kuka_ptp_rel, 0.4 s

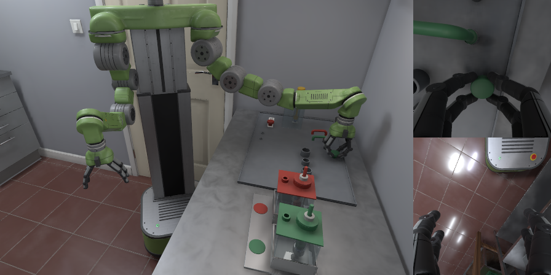R joints 13 -39 70 87 107 163 3, 373 -266 830, 0 0 -100, 0 100 0, 126, tips 18 -74 147, 18 74 147, -18 74 147, -18 -74 147. L joints 55 49 16 36 137 124 -33, 424 692 838, 0 0 -100, 42 91 0, 14, tips 20 15 145, 18 -15 145, -18 -13 145, -18 14 145. Torso joints 641. Base. Camera 1165 -37 1454, -84 18 -52, 21 98 -1

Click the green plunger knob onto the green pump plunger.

R: PTP_REL {A1 0.03, A2 0.12, A3 -0.05, A4 -0.10, A5 0.03, A6 -0.02, A7 -0.01}
L: PTP_REL {A1 -3.77, A2 -1.35, A3 9.69, A4 -1.36, A5 -7.91, A6 12.01, A7 -10.36}
L: GRIP(0.0)
L: SET_thumb({thumb_x -0.2, thumb_y -1.9, thumb_z -1.0})
L: SET_index({index_x 0.0, index_y 3.1, index_z -1.3})
L: SET_middle({middle_x 0.0, middle_y 2.5, middle_z -1.0})
L: SET_ring({ring_x 0.0, ring_y -2.9, ring_z -1.0})
